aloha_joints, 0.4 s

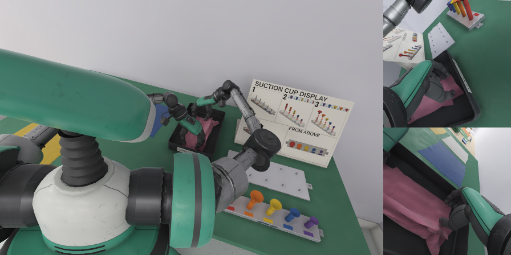R joints 92 55 -72 68 114 -76 -63, 611 -302 30, 1 2 -100, 32 95 2, 40, tips 15 19 124, 21 75 125, 4 74 125, -13 75 121, -28 77 109. L joints 102 -5 -90 72 111 -58 -38, 421 -243 31, 0 -2 -100, 32 95 -2, 40, tips 15 -20 124, 21 -74 125, 4 -74 125, -13 -75 121, -28 -77 109. Torso joints 162. Base. Camera -124 -155 619, 74 -11 -67, -4 -99 11
[1.785, -0.080, -1.565, 1.263, 1.938, -1.012, -0.667, 0.41, 0.015, -0.020, 0.124, 0.021, -0.074, 0.125, 0.004, -0.074, 0.125, -0.013, -0.075, 0.121, -0.028, -0.077, 0.109, 1.600, 0.968, -1.263, 1.193, 1.995, -1.322, -1.100, 0.42, 0.015, 0.019, 0.124, 0.021, 0.075, 0.125, 0.004, 0.074, 0.125, -0.013, 0.075, 0.121, -0.028, 0.077, 0.109, 0.162, 0.000, 0.000, 0.000]

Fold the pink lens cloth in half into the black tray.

[1.774, -0.080, -1.569, 1.260, 1.931, -1.006, -0.673, 0.40, 0.015, -0.020, 0.124, 0.021, -0.074, 0.125, 0.004, -0.074, 0.125, -0.013, -0.074, 0.121, -0.028, -0.076, 0.109, 1.586, 0.978, -1.261, 1.202, 1.996, -1.314, -1.107, 0.42, 0.015, 0.019, 0.124, 0.021, 0.075, 0.125, 0.004, 0.075, 0.125, -0.013, 0.074, 0.121, -0.028, 0.077, 0.109, 0.162, 0.000, 0.000, 0.000]
